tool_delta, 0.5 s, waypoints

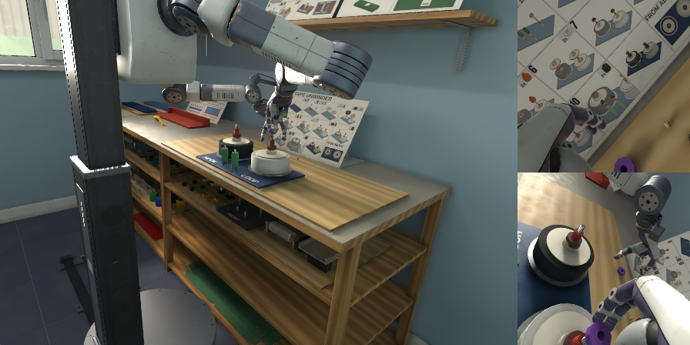R 62 230 1119, 0 100 0, -18 0 98, 23, tips 15 27 124, 24 65 125, 6 65 125, -10 42 56, -22 42 51. L 84 338 1436, 0 100 0, -91 0 -42, 95, tips 15 8 124, 23 -101 125, 6 -103 125, -10 -40 66, -22 -39 59. Base. Camera 1208, 2 33 94, 100 -5 0

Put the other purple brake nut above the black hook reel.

R500500507499495500485t502520494i499492498m499490497r500500500l501499501 L500499515500500500452t500477500i500526500m500525500r500500500l500500499 B500500500
